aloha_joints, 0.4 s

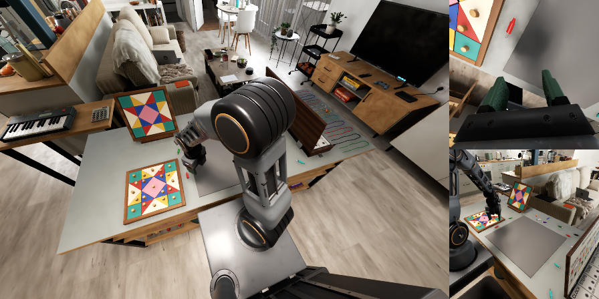R joints -25 13 129 0 37 -17, 371 145 146, 1 0 -100, 66 -75 0, 60. Torso joints 518. Base. Camera 9 142 736, 55 -20 -81, -34 -94 0
[-0.435, 0.231, 2.252, 0.003, 0.650, -0.294, 0.63, 0.518, 0.000, 0.000, 0.000]

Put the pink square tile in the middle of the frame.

done
